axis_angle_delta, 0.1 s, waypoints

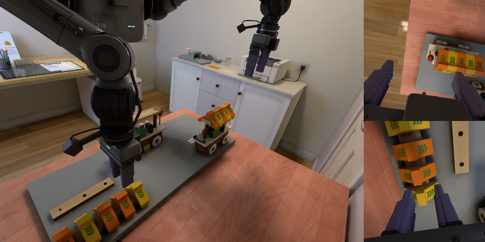R 540 -292 122, 0 1 -100, -100 1 0, 32. L 604 237 331, 0 0 -100, 0 -100 0, 94. Base. Camera 839 -454 486, -54 67 -51, 74 66 9

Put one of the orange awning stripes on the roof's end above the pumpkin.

right position: 1.2 -1.3 -1.0; rotation: -0.18 -0.84 0.50 0.6
left position: 0.0 0.0 0.0
base: 0.0 0.0 0.0
